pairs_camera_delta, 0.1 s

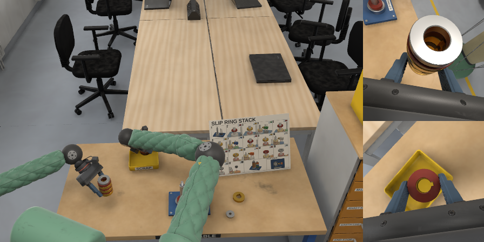R -191 149 1945, 32 34 88, 84 33 -43, 56. L -340 300 1627, 62 75 20, -48 58 -66, 56. Base. Camera 1490, -3 -76 -65

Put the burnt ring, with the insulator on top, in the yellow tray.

R: position x=-15 y=-7 z=+20 rotation rx=+0.0 ry=-3.7 rz=-2.6 grip=-14 | L: position x=-1 y=-2 z=-2 rotation rx=-0.1 ry=+0.2 rz=-0.2 grip=-14 | base forward=+0 left=+0 turn_left=+0.0
